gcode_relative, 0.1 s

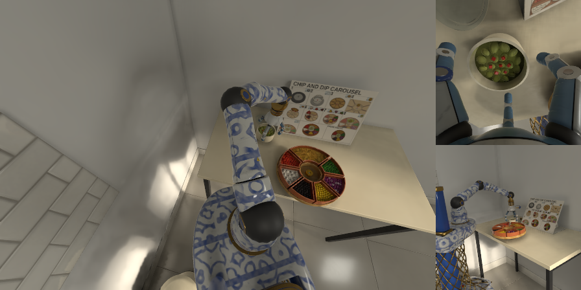R 498 -308 62, -1 0 -100, -99 -12 1, 130, tips 0 -95 140, 53 30 147, -55 31 146. Base. Camera 10 131 774, 55 -16 -82, -27 -96 0

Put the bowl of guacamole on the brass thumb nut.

G91 G1 X0.0 Y0.0 Z0.0 A0.0 B0.0 C0.0 S130.5
